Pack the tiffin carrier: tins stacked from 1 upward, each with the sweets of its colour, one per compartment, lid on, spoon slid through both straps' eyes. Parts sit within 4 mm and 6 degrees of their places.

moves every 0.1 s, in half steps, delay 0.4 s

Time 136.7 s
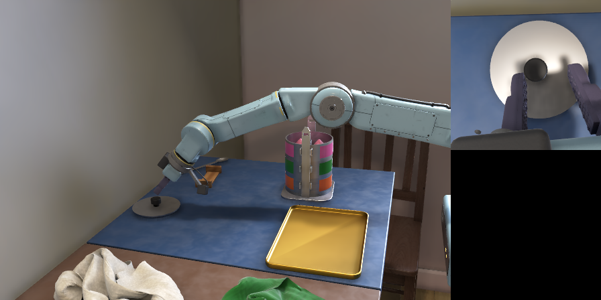C519 R447632552437577511516499599039e558575532

R501518501
R501534504
R501538507
R501526510
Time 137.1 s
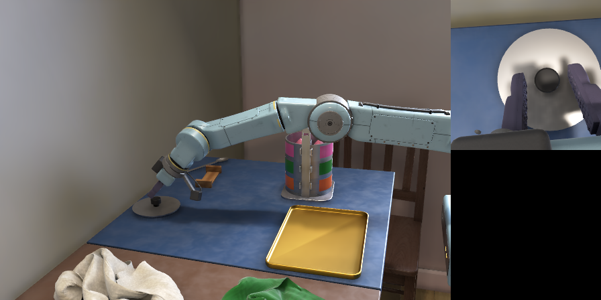C519 R445632551435575514520499598039e557580529

R501512507
hold
hold
R500500500500500500461
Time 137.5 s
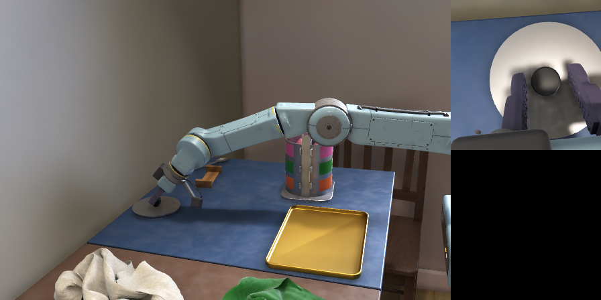C519 R445638552436575514519499598039e556583530

hold
hold
hold
hold
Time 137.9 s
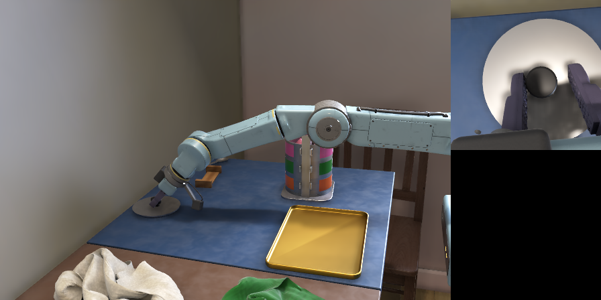C519 R445640553435575514519499598039e556584530

hold
R500498500
R500484500
R504468501
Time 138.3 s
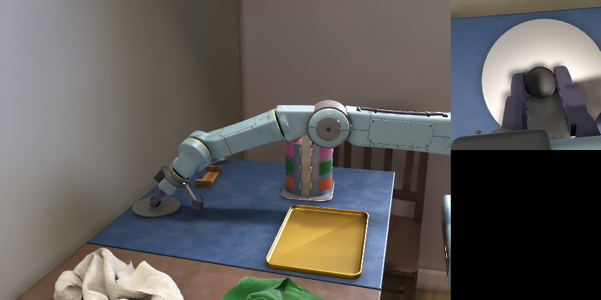C519 R445640553435575514519499598026e556584530

R520460514500498500500
R538460527500496500500
R553456535500494500500
R568452539500492500500
